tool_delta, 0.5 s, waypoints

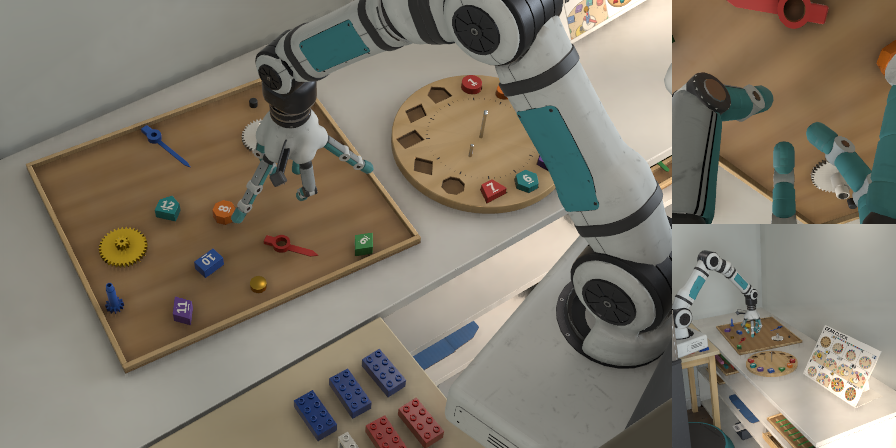R -47 1233 1039, 2 100 0, -45 1 90, 38, tips 0 -27 146, 110 -35 132, 16 22 146, -16 22 146, -110 -35 132. Base. Camera 1316, 1 79 61, 100 -2 0

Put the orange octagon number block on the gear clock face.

R607541512499502494501t500500500i504499496m500500501r500500500l496499496 B500500500
